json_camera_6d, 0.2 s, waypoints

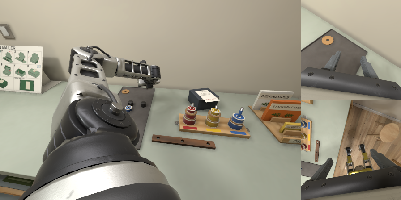R 328 30 84, 0 84 54, 36 50 -78, 110. L -30 -91 812, -21 13 97, 96 -15 23, 59. Base. Head 69 33. Camera 451, 0 -84 -54
{"right": {"position": [0.328, 0.030, 0.084], "rotation": [0.931, -0.197, 0.306, 0.364, 0.503, -0.784], "gripper": 0.110}, "left": {"position": [-0.030, -0.091, 0.812], "rotation": [-0.176, -0.980, 0.093, 0.962, -0.151, 0.229], "gripper": 0.059}, "base": [0.000, 0.000, 0.000], "head": [1.198, 0.570]}

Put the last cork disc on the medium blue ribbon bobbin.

{"right": {"position": [0.328, 0.030, 0.084], "rotation": [0.932, -0.196, 0.306, 0.363, 0.503, -0.784], "gripper": 0.110}, "left": {"position": [-0.077, -0.096, 0.841], "rotation": [-0.256, -0.965, 0.057, 0.911, -0.221, 0.349], "gripper": 0.059}, "base": [0.000, 0.000, 0.000], "head": [1.197, 0.570]}
